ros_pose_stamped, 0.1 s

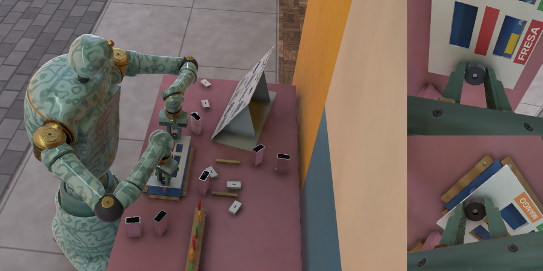R 432 -90 900, -1 0 -100, -96 28 1, 27. L 382 145 900, 0 1 -100, -98 -22 0, 28. Base. Camera 918 -1088 2244, -22 67 -71, 94 33 1
right_pose: {position: {x: 0.4316, y: -0.0900, z: 0.8998}, orientation: {x: 0.602, y: -0.799, z: -0.005, w: 0.003}}
right_gripper: {position: 0.0271}
left_pose: {position: {x: 0.3818, y: 0.1449, z: 0.9001}, orientation: {x: -0.782, y: 0.624, z: 0.003, w: 0.003}}
left_gripper: {position: 0.0279}
base: {forward: 0.0000, left: 0.0000, turn_left: 0.000}

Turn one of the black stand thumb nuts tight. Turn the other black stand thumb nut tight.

right_pose: {position: {x: 0.4326, y: -0.0896, z: 0.8993}, orientation: {x: 0.601, y: -0.799, z: -0.005, w: 0.002}}
right_gripper: {position: 0.0000}
left_pose: {position: {x: 0.3813, y: 0.1433, z: 0.9006}, orientation: {x: -0.658, y: 0.753, z: 0.002, w: -0.001}}
left_gripper: {position: 0.0000}
base: {forward: -0.0001, left: 0.0000, turn_left: 0.000}
